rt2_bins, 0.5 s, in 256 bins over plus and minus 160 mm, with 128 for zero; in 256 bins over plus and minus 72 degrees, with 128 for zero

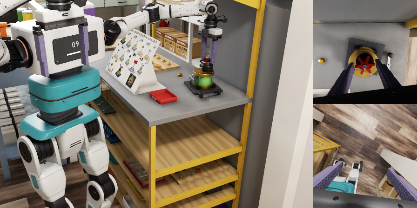R 385 -215 390, 0 0 -100, 0 -100 0, 128. L 264 730 164, 0 0 -100, 97 -23 0, 61. Base. Camera 1231 -768 727, -60 68 -43, 75 67 1

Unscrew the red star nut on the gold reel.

0 128 128 128 128 128 128 0 128 128 128 128 128 157 166 128 128 128
